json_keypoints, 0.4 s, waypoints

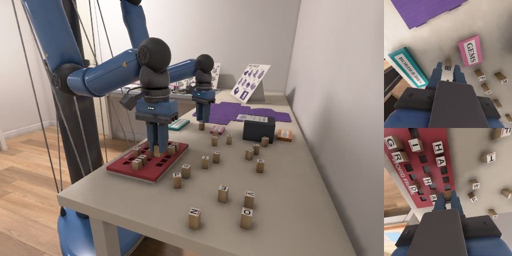R 495 -251 74, 0 0 -100, 100 3 0, 17. L 489 117 52, 0 0 -100, 86 -50 0, 30. Base. Camera 752 -659 289, -35 88 -32, 93 38 2
{"right": {"points": [494.3, -250.9, 194.2, 476.1, -251.4, 74.2, 513.1, -250.3, 74.3]}, "left": {"points": [488.9, 116.8, 171.7, 510.8, 104.2, 51.8, 467.6, 129.3, 51.7]}, "base": [0.0, 0.0, 0.000]}

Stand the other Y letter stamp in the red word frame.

{"right": {"points": [494.3, -248.9, 163.1, 484.4, -249.2, 43.1, 504.4, -248.6, 43.2]}, "left": {"points": [488.7, 113.5, 152.5, 510.4, 100.8, 32.6, 467.2, 126.0, 32.5]}, "base": [0.1, -0.2, 0.000]}
